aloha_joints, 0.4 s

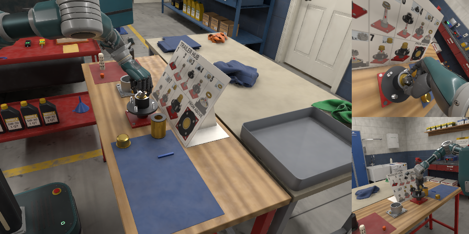R joints 106 35 -126 106 -117 80 -54, 557 -172 126, -1 0 -100, 64 -76 -1, 24, tips 14 20 124, 16 74 125, 6 44 74, -10 40 66, -22 39 59. Torso joints 711. Base. Camera 237 -1024 633, 41 71 -57, 88 -47 4
[1.853, 0.604, -2.207, 1.843, -2.037, 1.402, -0.938, 0.25, 0.014, 0.020, 0.124, 0.016, 0.074, 0.125, 0.006, 0.044, 0.074, -0.010, 0.040, 0.066, -0.022, 0.039, 0.059, 0.711, 0.000, 0.000, 0.000]

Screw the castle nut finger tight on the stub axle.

[1.823, 0.896, -2.168, 1.960, -2.284, 0.907, -1.742, 0.21, 0.015, 0.024, 0.124, 0.016, 0.070, 0.125, 0.006, 0.044, 0.073, -0.010, 0.040, 0.065, -0.021, 0.039, 0.059, 0.711, 0.000, 0.000, 0.000]
